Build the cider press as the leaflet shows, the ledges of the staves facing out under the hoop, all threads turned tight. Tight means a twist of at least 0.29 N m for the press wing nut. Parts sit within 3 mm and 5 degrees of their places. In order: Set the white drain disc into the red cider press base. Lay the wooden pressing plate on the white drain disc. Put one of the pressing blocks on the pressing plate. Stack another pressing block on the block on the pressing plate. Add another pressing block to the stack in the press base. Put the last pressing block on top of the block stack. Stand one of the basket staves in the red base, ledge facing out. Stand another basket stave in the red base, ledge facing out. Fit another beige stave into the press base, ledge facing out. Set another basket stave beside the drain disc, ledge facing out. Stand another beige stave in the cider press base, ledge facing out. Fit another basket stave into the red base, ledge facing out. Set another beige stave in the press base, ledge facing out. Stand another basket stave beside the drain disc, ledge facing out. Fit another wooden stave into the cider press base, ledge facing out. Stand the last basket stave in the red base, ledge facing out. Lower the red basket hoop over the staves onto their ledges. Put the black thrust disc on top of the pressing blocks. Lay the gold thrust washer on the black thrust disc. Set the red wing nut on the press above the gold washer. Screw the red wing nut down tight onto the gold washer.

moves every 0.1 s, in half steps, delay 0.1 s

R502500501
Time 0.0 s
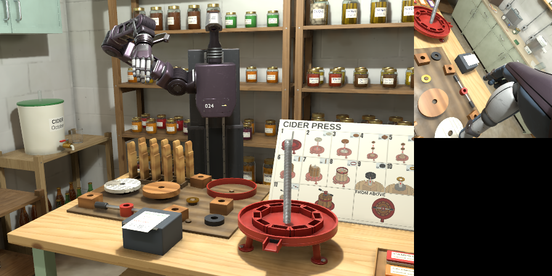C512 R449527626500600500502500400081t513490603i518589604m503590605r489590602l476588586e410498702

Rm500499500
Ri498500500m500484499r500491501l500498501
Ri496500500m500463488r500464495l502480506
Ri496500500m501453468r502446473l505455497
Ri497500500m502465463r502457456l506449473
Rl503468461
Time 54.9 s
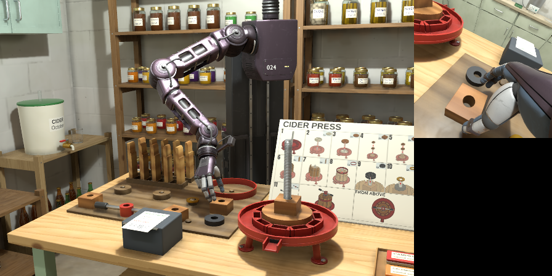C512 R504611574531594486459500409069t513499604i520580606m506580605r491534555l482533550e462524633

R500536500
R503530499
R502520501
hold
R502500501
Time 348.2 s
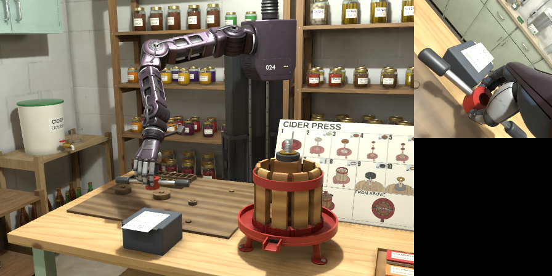C512 R461593559499600500481499402034t512517604i518563606m503564606r489557602l476559592e456508634

R603430455500476500500
R603428455500474500500
R604428454500474500500
R602428454500476500500t502522494
R602428454500476500500
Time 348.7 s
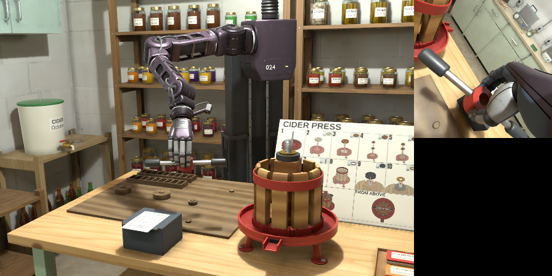C512 R486576547499600500503500400034t512517604i518563606m503564605r489557602l476559592e460505627

R603428455500476500500e542480446
R603426455498476499500t501522494i499488497
R603424455497476501500
R603426455499476502500
R603432455500476500500
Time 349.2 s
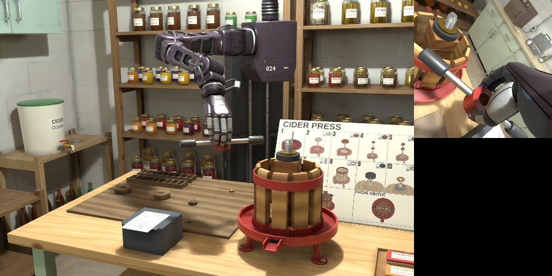C512 R511558535499600499524499403034t512517604i518563605m503564605r489557602l476559592e471501614

R606436455498476499500t501524493i499486497
R609450454497474501500
R611468451497474501500m500490497
R598492459499478502500t502524493
R571512472500484500500
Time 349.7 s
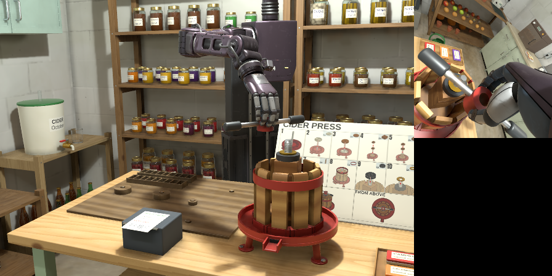C512 R538545522499600499544499410034t512517604i518563605m503564605r489557602l476559592e492498600

R540518486497490501500
R518512495
R507502500
R501498503500500500500
R502496504
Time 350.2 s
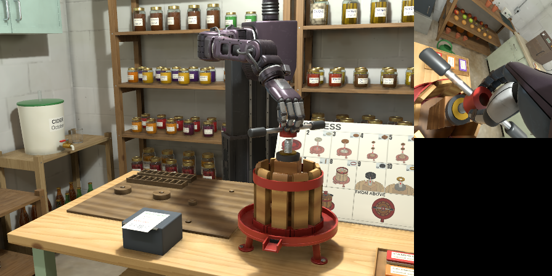C512 R548549518499600498552499414034t512517604i518563605m503564605r489557602l476559592e504501597

hold
hold
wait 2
R499494504
hold
R499494504
